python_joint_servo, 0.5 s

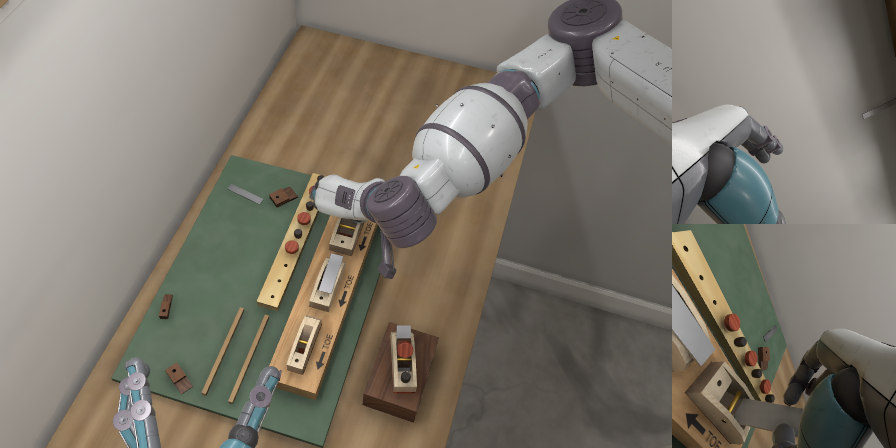R joints 82 52 -90 121 18 -100 51, 634 -291 122, 4 -67 -74, 100 6 1, 13, tips 24 34 134, 26 79 136, 9 56 79. L joints 18 30 11 131 68 -38 76, 610 221 427, 33 -93 17, -94 -34 1, 119, tips 22 14 152, 30 -130 154, 6 -130 154. Torso joints 535. Base. Camera 369 444 1130, 22 -54 -81, -92 -38 1
right.servo_j([1.432, 0.904, -1.572, 2.107, 0.312, -1.743, 0.899])
right.gripper.move(0.013)
right.move_thumb(0.024, 0.034, 0.134)
right.move_index(0.026, 0.079, 0.136)
right.move_middle(0.009, 0.056, 0.079)
left.servo_j([0.317, 0.521, 0.187, 2.280, 1.189, -0.669, 1.332])
left.gripper.move(0.119)
left.move_thumb(0.022, 0.014, 0.152)
left.move_index(0.030, -0.130, 0.154)
left.move_middle(0.006, -0.130, 0.154)
torso.move(0.535)
base.move(0.000, 0.000, 0.000)

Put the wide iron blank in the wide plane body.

right.servo_j([1.368, 1.041, -1.476, 2.115, 0.439, -1.438, 0.973])
right.gripper.move(0.000)
right.move_thumb(0.025, 0.042, 0.130)
right.move_index(0.028, 0.070, 0.131)
right.move_middle(0.009, 0.055, 0.080)
